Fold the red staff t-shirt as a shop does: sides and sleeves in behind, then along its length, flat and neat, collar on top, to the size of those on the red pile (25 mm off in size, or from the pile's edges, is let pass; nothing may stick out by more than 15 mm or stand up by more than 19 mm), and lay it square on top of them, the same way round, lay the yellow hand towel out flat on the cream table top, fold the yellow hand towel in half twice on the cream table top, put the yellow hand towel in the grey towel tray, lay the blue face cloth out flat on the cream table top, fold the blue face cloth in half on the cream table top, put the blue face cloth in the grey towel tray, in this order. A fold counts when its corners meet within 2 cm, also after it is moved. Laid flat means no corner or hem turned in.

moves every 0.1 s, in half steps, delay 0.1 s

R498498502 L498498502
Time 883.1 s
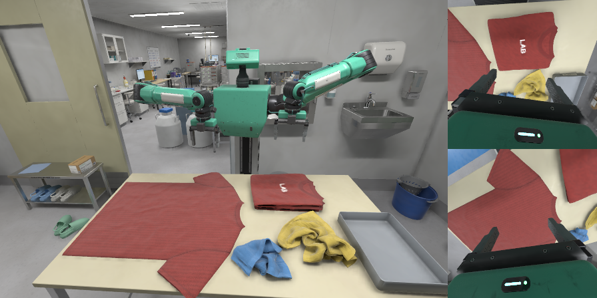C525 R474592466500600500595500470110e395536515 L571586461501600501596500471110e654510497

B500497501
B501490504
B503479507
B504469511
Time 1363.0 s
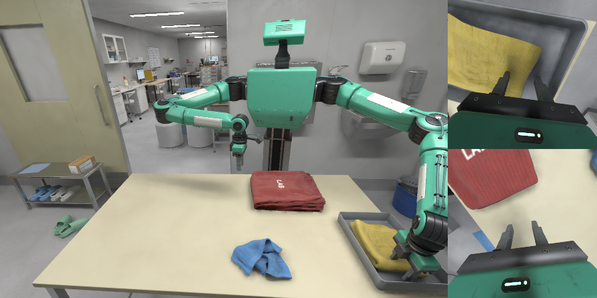C525 R514618457500600500472500404041e428554489 L639660358502599516493516402054e681561419

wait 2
L499498503
hold
L499496503
L499482503497500499500
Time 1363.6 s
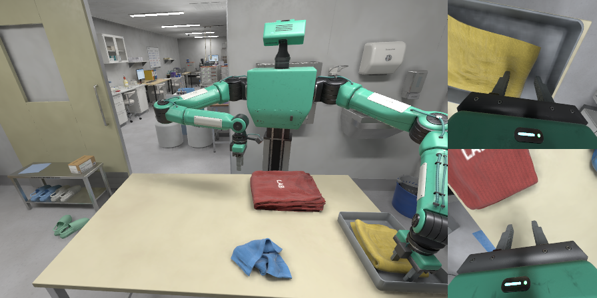C525 R514618457500600500472500404041e428554489 L639660357501599514493514401054e682561419

L499466503496500499503
L502446506492500501500
L505436515490500501506
L511442534490502501500
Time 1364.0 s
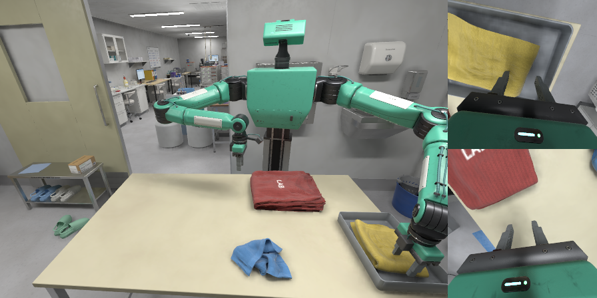C525 R514618457500600500472500404041e428554489 L639652358501600509493509401060e686557421

L517458553492502501503e553468535
L520470563492500501500
L521480567494500500500
L523488570494500500500
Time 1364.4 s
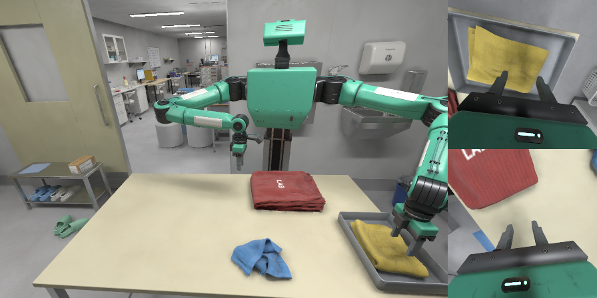C525 R514618457500600500472500404041e428554489 L643643371501600502492502400063e701550432

L521494571496500501504
L519496572498500501500
L517498572
L517500572
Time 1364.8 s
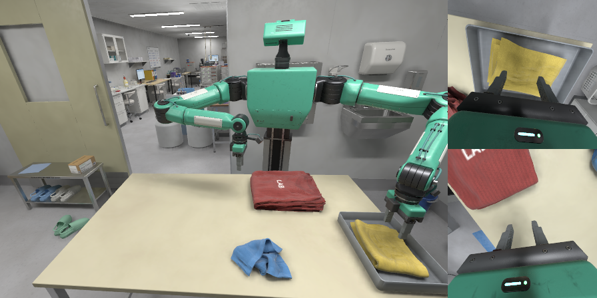C525 R514618457500600500472500404041e428554489 L647642384500600499492499400067e709548440

L516500570502500499503
L512498557
L507498542
L503498522
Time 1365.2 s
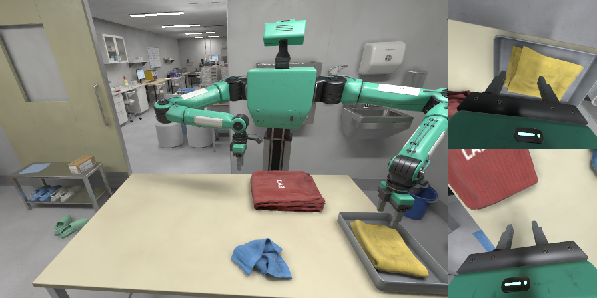C525 R514618457500600500472500404041e428554489 L651643399501600500492500400070e716546450

hold
hold
L499498490500500500495
L501498477501502502486e488498481
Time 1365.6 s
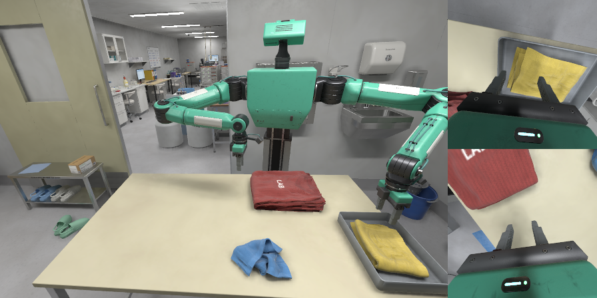C525 R514618457500600500472500404041e428554489 L651643398501600500492500400065e716546450

L503500463503502501500
L504502453504502499490
L505506450504504499500
L505510450504504499487
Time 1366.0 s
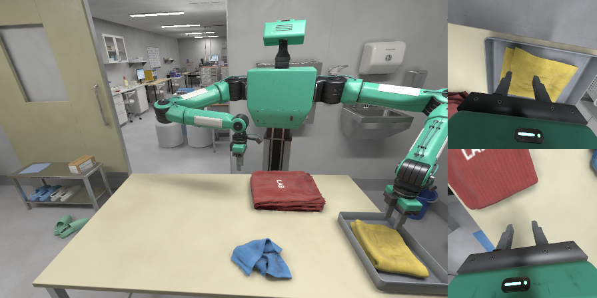C525 R514618457500600500472500404041e428554489 L652643390500600502491502400046e713546446

L504514453504504499500
L504516455504504501486
L504524459504504501500
L505532463504504499496
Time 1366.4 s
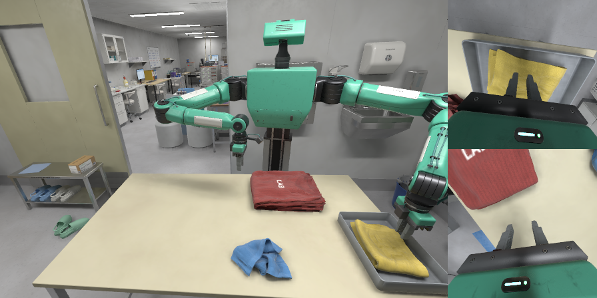C525 R514618457500600500472500404041e428554489 L653647379500600506488506401019e708549439

L504540473
L503544482e473518475
L501538491500500500500e476512478
L501526496e483512487
